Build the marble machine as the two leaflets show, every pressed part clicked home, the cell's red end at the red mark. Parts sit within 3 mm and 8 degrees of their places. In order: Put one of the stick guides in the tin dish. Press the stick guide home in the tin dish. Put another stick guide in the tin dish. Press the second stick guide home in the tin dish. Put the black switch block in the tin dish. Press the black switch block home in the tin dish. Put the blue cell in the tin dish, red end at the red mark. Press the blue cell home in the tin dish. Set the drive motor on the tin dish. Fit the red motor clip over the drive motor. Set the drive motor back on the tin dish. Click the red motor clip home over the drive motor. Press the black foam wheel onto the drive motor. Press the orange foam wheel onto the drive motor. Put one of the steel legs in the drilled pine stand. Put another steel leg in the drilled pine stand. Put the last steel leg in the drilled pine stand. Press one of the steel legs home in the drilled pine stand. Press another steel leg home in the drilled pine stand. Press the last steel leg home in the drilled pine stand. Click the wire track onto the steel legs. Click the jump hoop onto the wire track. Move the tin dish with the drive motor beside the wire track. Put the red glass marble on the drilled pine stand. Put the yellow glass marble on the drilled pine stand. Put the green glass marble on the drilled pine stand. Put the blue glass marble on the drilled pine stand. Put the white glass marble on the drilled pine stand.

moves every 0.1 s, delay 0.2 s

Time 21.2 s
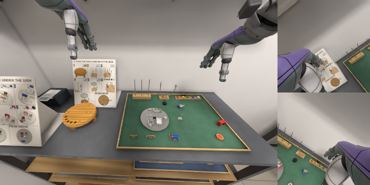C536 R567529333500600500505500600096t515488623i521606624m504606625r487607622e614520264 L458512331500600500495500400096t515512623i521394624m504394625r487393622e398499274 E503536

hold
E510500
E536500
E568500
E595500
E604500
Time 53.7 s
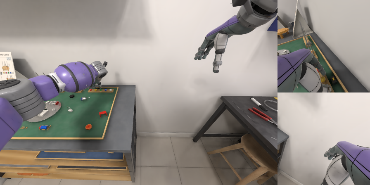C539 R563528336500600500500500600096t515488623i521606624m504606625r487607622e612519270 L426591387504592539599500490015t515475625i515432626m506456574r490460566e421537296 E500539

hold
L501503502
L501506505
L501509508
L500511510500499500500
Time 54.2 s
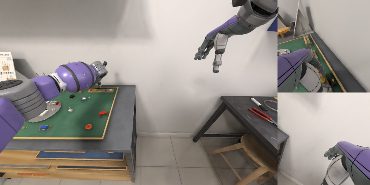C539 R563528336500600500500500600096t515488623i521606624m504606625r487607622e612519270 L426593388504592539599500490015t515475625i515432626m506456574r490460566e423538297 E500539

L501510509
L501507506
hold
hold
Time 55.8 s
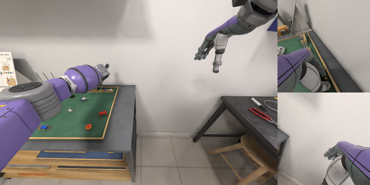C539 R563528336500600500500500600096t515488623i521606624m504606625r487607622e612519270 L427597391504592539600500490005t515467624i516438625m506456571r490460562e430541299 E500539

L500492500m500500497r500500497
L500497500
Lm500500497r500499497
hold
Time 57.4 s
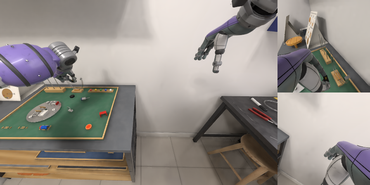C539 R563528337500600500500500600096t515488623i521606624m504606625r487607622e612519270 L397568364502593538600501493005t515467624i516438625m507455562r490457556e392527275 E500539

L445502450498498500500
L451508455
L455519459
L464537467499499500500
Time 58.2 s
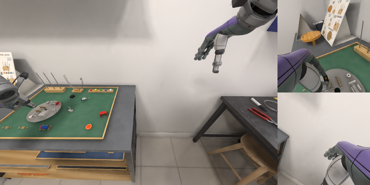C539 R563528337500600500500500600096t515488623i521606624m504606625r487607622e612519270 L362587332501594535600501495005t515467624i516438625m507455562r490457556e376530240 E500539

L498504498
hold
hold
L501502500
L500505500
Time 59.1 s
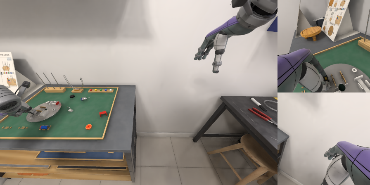C539 R563528337500600500500500600096t515488623i521606624m504606625r487607622e612519270 L361592331502594534600500495005t515467624i516438625m507455562r490457556e376531240 E500539

L500504500
Lt502487496i502513496
L500501500t501496499i501504499
Lt500501500i500499500
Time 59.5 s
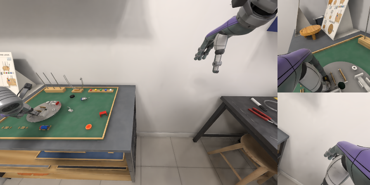C539 R563528337500600500500500600096t515488623i521606624m504606625r487607622e612519270 L361594331502594535600500495005t515467624i516438625m507455562r490457556e376532240 E500539

Lt500501500i500499500
Lt500502500i500498500
Lt500502500i500498500
Lt500506500i500495500m500501502r500501502
Lt500506500i499496500m500501506r500501505
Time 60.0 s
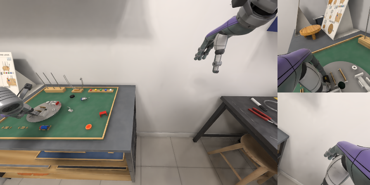C539 R563528337500600500500500600096t515488623i521606624m504606625r487607622e612519270 L361595331502594535600500495010t515470625i516434626m507455562r490457556e376532240 E500539

Lt500504500r500502506
Lm500500506r500502506
L500499500m500500503r500501505
L500492500m500500502
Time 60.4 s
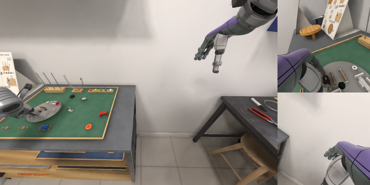C539 R563528337500600500500500600096t515488623i521606624m504606625r487607622e612519270 L361595331502594535600500495016t515474624i515431626m507456569r490460563e376532240 E500539

L501485500499500500500t500501500m500500502r500500502
L504487501492500500500
L508494503485500499500m500500502r500500501
L510499505480500499500m500500502e508498531
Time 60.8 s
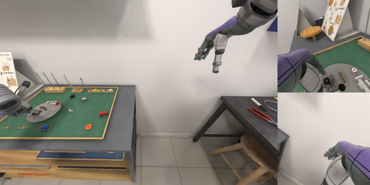C539 R563528337500600500500500600096t515488623i521606624m504606625r487607622e612519271 L361590331502595530600500496016t515475624i515431626m507456571r490460565e376531241 E500539

L510499505480500499500m500500502
L508498503485500499500
L505499501490500499500
hold
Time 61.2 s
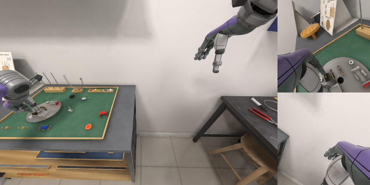C539 R563528336500600500500500600096t515488623i521606624m504606625r487607622e612519270 L366590331504600502600496496016t515475624i515431626m507457573r490460566e380530253 E500539

hold
hold
L501502501
L501505502
L501507502
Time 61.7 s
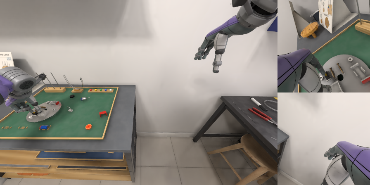C539 R563528336500600500500500600096t515488623i521606624m504606625r487607622e612519270 L366590331504600500600496496016t515475624i515431626m507457573r490460566e380531255 E500539

L500509500
L500512500
L501513500
L501513500
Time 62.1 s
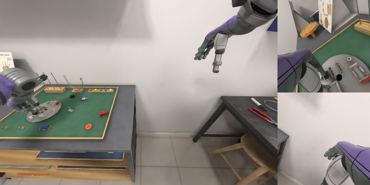C539 R563528337500600500500500600096t515488623i521606624m504606625r487607622e612519271 L365591332503600501600497496016t515475624i515433625m507457573r490460566e380531256 E500539

L501513500498501498500
hold
Li500497502
L502510499
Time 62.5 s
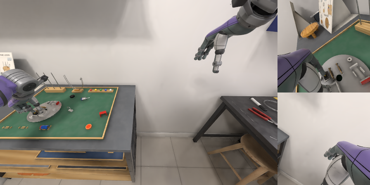C539 R563528337500600500500500600096t515488623i521606624m504606625r487607622e612519271 L365591332502600501600498496015t515475624i515433624m507457573r490460566e380531257 E500539

L503501499499502498500i500496502
L505488498499504498500
L513469495500512498500
L522455491500521499500i500501499
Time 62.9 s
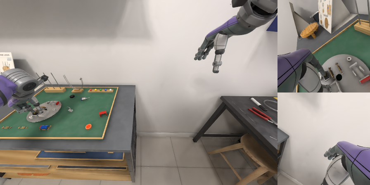C539 R563528336500600500500500600096t515488623i521606624m504606625r487607622e612519270 L367589331503600500600497493017t515475624i515430626m507456574r490460566e380531255 E500539

L530459487500528500500
L535470486500532500500
L537475486501535500500i500501500
L539473485501537500500
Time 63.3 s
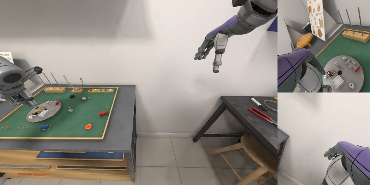C539 R563528336500600500500500600096t515488623i521606624m504606625r487607622e612519271 L379573326503600499590497456016t515475624i515431625m507456574r490460566e376527244 E500539

L540471484500537500500
L540468485500538500500
L540466485501538500500
L539464485501537500500
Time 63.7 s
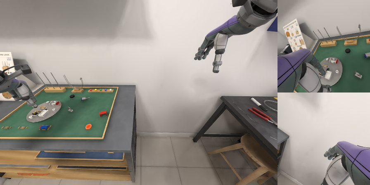C539 R563528336500600500500500600096t515488623i521606624m504606625r487607622e612519270 L394562321501600499558499419016t515475624i515431626m507456574r490460566e375526233 E500539

L539463485500537500500
L536466486500534500500
L528474489500526500500
L519483493500518499500
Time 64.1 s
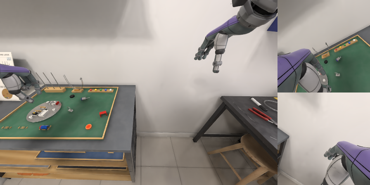C539 R563528336500600500500500600096t515488623i521606624m504606625r487607622e612519270 L412545314499600500502500400016t515475624i515431626m507456574r490460566e375525231 E500539

L509492497500509499500
L503497499
hold
hold
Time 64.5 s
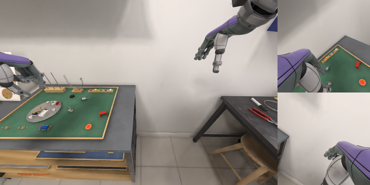C539 R563528336500600500500500600096t515488623i521606624m504606625r487607622e612519270 L418540312499600501485501401016t515475624i515431626m507456574r490460566e375524232 E500539

hold
B500501500
B500503500
B500506501
B500508501
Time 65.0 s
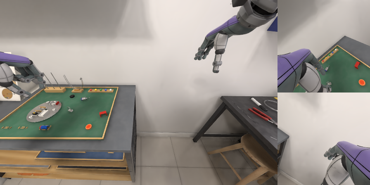C539 R563528336500600500500500600096t515488623i521606624m504606625r487607622e612519270 L418540311500600500485500401016t515475624i515431626m507456574r490460566e375524232 E500539

B501511501
B501513501
B501515501
B501516501
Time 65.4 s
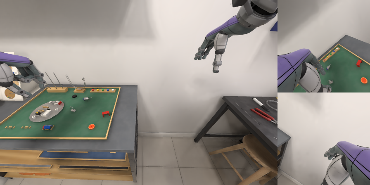C539 R563528336500600500500500600096t515488623i521606624m504606625r487607622e613519270 L418540311500600500485500401016t515475624i515431626m507456574r490460566e375524232 E500539

B501518502
B501520502
B501523502
B501525502
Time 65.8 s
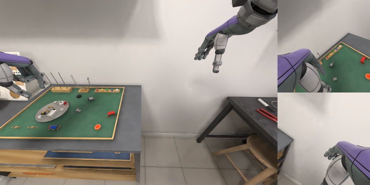C539 R563528336500600500500500600096t515488623i521606624m504606625r487607622e613519270 L418540311500600500485500401016t515475624i515431626m507456574r490460566e376524232 E500539

B501526503
B501527503
B501530503
B501531502
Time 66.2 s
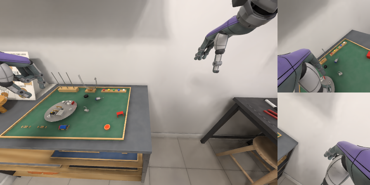C539 R563528336500600500500500600096t515488623i521606624m504606625r487607622e612519270 L418540312500600500485500401016t515475624i515431626m507456574r490460566e375524232 E500539

B501533503
B502534503
B502535503
B502536503
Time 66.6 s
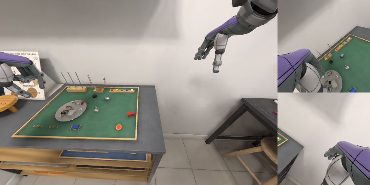C539 R563528336500600500500500600096t515488623i521606624m504606625r487607622e612519271 L418540312500600500485500401016t515475624i515431626m507456574r490460566e375524232 E500539

B501537504
B501538504
B502539504
B502538503
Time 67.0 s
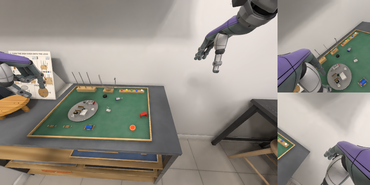C539 R562528336500600500500500600096t515488623i521606624m504606625r487607622e612519270 L418540311500600500485500401016t515475624i515431626m507456574r490460566e374524232 E500539

B502540503
L500500500 B502541503
B501540504
B501539504
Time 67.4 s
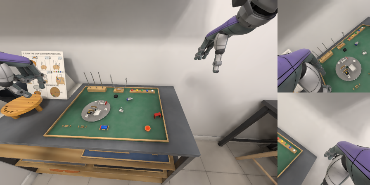C539 R563528336500600500500500600096t515488623i521606624m504606625r487607622e614519270 L418540312500600500485500401016t515475624i515431626m507456574r490460566e377524232 E500539

B502540504
B502540504
B502540504
B502539503
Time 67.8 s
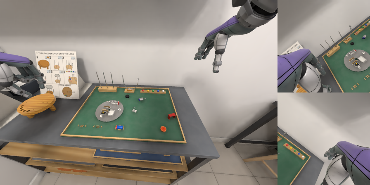C539 R563528336500600500500500600096t515488623i521606624m504606625r487607622e614519270 L418540312500600500485500401016t515475624i515431626m507456574r490460566e377524232 E500539

B502538503
B501538503
B501538504
B502536504
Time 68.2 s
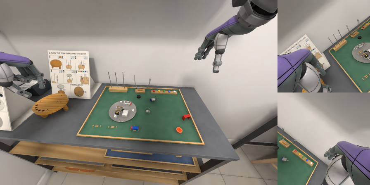C539 R563528336500600500500500600096t515488623i521606624m504606625r487607622e612519270 L418540312500600500485500401016t515475624i515431626m507456574r490460566e374524232 E500539

B502535503
B501533503
B501532503
B501531503
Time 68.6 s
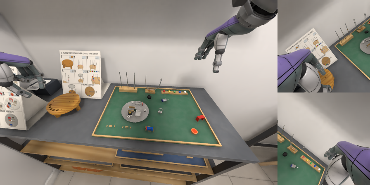C539 R563528336500600500500500600096t515488623i521606624m504606625r487607622e614519270 L418540312500600500485500401016t515475624i515431626m507456574r490460566e377524232 E500539

B502530502
B502527502
B501526502
B501524503
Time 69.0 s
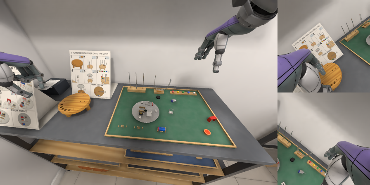C539 R563528336500600500500500600096t515488623i521606624m504606625r487607622e612519270 L418540312500600500485500401016t515475624i515431626m507456574r490460566e375524232 E500539

B501522502
B501521502
B501519502
B501516502
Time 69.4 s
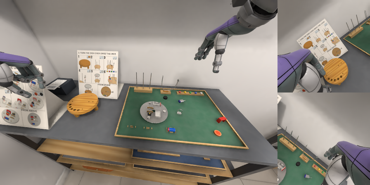C539 R563528336500600500500500600096t515488623i521606624m504606625r487607622e613519270 L418540312500600500485500401016t515475624i515431626m507456574r490460566e376524232 E500539

B500514501
B500512501
B500510501
B501507501
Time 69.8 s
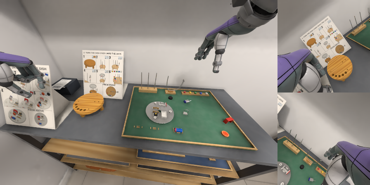C539 R563528336500600500500500600096t515488623i521606624m504606625r487607622e613519270 L418540312500600500485500401016t515475624i515431626m507456574r490460566e375524232 E500539

B501505500
hold
hold
hold
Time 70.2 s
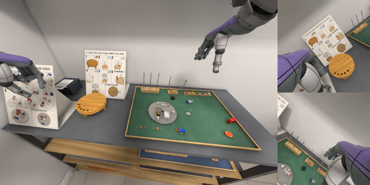C539 R563528336500600500500500600096t515488623i521606624m504606625r487607622e612519270 L418540312500600500485500401016t515475624i515431626m507456574r490460566e375524232 E500539

hold
R498502500499500501500
R494505499498500504500
R489508498497500508500
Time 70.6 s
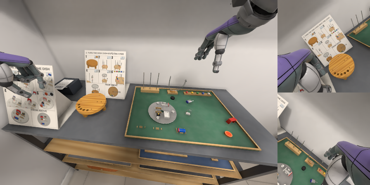C539 R562528336499600499500501600096t515488623i521606624m504606625r487607622e612519270 L418540312500600500485500401016t515475624i515431626m507456574r490460566e375524232 E500539

R484511496496500512500
R479514494494501515500e504506496
R474516491492502519500e504506495
R470516488489503523500e504509495
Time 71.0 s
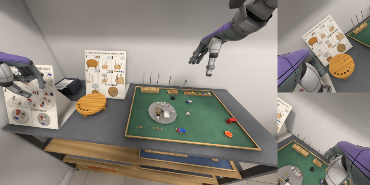C539 R555533334483598493500507600096t515488623i521606624m504606625r487607622e613521270 L418540312500600500485500401016t515475624i515431626m507456574r490460566e375524232 E500539

R467516485486504526500
R464513483482506530500
R463509481478509532500e506514492
R463504479473511535500
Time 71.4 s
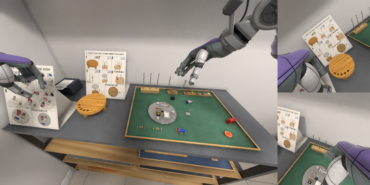C539 R536539326441577474499532595096t515488623i521606624m504606625r487607622e614527268 L418541312500600500485500401016t515475624i515431626m507456574r490460566e375524232 E500539

R466498480469513536500
R470492483464515537500
R474485487461516538500e506512488
R479478493459516538500e506509488
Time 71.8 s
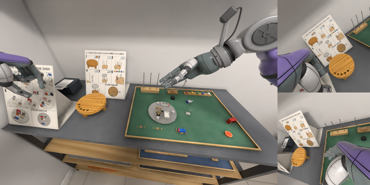C539 R521535318408518467489571570096t515488623i521606624m504606625r487607622e616534264 L418540312500600500485500401016t515475624i515431626m507456574r490460566e375524232 E500539

R486472501461514537500e504509491
R493467509464513536500e503506493
R499465517467513535500e502505495
R505468524469514533500e501504497
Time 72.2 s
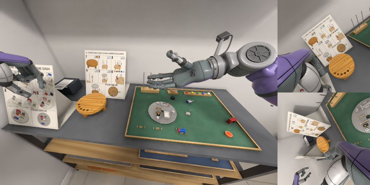C539 R515521319409460490459585533096t515488623i521606624m504606625r487607622e618537260 L418540312500600500485500401016t515475624i515431626m507456574r490460566e375524232 E500539

R511474530468515531500e500502499
R516485535467516528500e500502499
R520497539465518526500e500503499
R522508538464518523500e500503499
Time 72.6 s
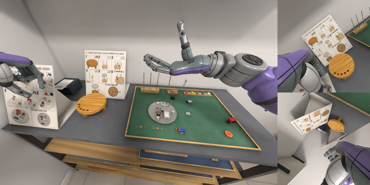C539 R522509336443430542424565506096t515488623i521606624m504606625r487607622e618538260 L418540312500600500485500401016t515475624i515431626m507456574r490460566e375524232 E500539

R521515535465517519500
R517516529469515515500e498499504
R511512522473513511500e497497507
R504507515476509506500e495496510
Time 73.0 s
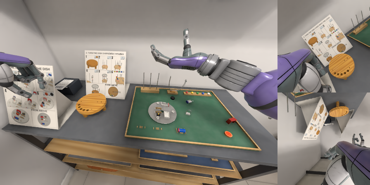C539 R532516352476451583410544500096t515488623i521606624m504606625r487607622e618538260 L418540312500600500485500401016t515475624i515431626m507456574r490460566e375524232 E500539

R499505509478506503500e495494511
R498509504477505501500e495492510
R500519499472504502500e497494507
R506531495466504504500e499496503
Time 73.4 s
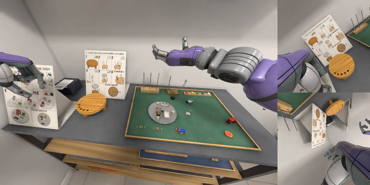C539 R532521356486482597408539494096t515488623i521606624m504606625r487607622e616536265 L418540312500600500485500401016t515475624i515431626m507456574r490460566e375524232 E500539

R513543490460507507500e501499499
R518551482455510509500e502501496
R521555474452512510500e504503493
R521550468453513510500e504504492
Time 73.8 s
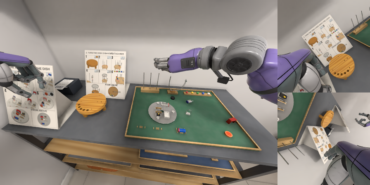C539 R537540351494533594404524486096t515488623i521606624m504606625r487607622e616535264 L418540312500600500485500401016t515475624i515431626m507456574r490460566e375524232 E500539

R519543463455513509500e504503492
R517534460458513507500e504502492
R514526461463511505500e503503493
R512518463467509504500e502502495
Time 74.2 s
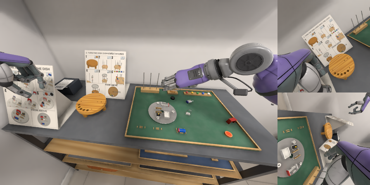C539 R547562331501588548400503497096t515488623i521606624m504606625r487607622e618537260 L418540312500600500485500401016t515475624i515431626m507456574r490460566e375524232 E500539

R510512469472508503500e502501496
R508508473477507502500e501501497
R506505478481505501500
R504502484487503501500
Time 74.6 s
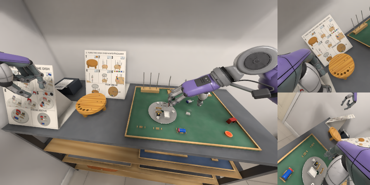C539 R550567318500599514400499507096t515488623i521606624m504606625r487607622e619537258 L418540311500600500485500401016t515475624i515431626m507456574r490460566e375524232 E500539

R502501490492502500500
R501500495496501500500
R500500499
hold
